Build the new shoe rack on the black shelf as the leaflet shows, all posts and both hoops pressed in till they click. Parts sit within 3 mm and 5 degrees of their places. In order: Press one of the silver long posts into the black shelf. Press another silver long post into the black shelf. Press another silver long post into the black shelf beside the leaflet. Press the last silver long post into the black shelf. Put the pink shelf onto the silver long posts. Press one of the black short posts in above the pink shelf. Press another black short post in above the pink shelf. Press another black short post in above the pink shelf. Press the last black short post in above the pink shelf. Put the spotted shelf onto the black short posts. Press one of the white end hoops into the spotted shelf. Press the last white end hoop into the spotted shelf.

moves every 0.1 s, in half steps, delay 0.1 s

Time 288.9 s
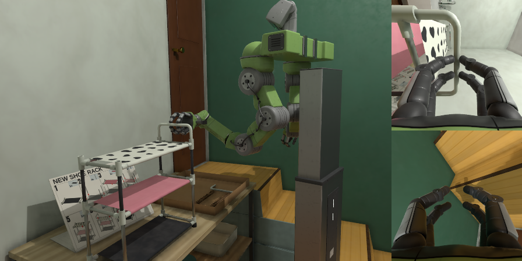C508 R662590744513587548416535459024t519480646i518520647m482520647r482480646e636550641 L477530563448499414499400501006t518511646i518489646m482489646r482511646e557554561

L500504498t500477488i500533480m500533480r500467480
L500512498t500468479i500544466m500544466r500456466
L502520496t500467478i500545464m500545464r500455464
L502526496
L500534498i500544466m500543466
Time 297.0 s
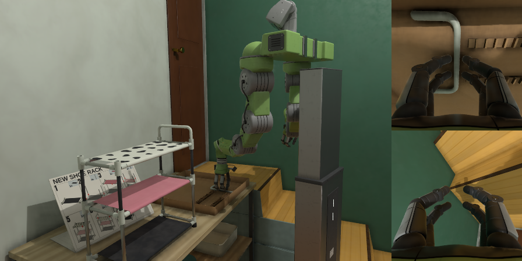C508 R663590744513587548416535459024t519480646i518520647m482520647r482480646e636550641 L536636655500600500446500416019t518518647i518483646m482482647r482518646e556558582

L500508498
hold
Lt500495500i500504500m500505500r500496500
hold
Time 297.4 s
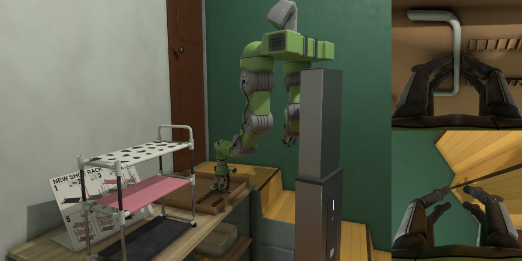C508 R663590744513587548416535459024t519480646i518520647m482520647r482480646e636550641 L536638654500600500446500416019t518518647i518483646m482483646r482518646e556558582

Li500504500r500495500
Lt500494500i500505500m500505500r500495500
Lm500505500r500495500
Lt500494500i500505500m500505500r500498500
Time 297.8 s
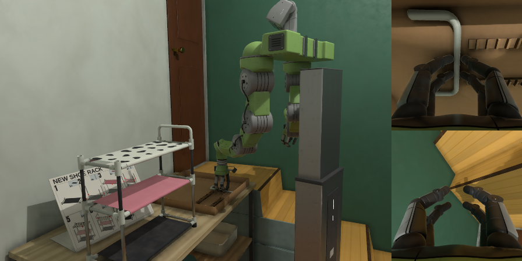C508 R663590744513587548416535459024t519480646i518520647m482520647r482480646e636550641 L536638654500600500446500416013t518515647i518487646m482487647r482514647e556558582

Lt500498499i500501499m500501499
Lt500492497i500509496m500510496r500490496
Lt500486493i500517491m500518491r500481491
Lt500482492i500523489m500523488r500476488
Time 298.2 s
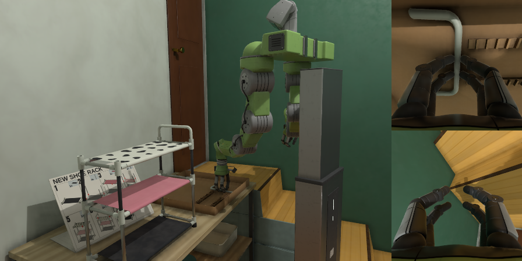C508 R663590744513587548416535459024t519480646i518520647m482520647r482480646e636550641 L536638654500600500446500416008t518513647i518489646m482489646r482513647e556558582

hold
L502500496t500484493m500522489
L502490496
L500476498
L500466500
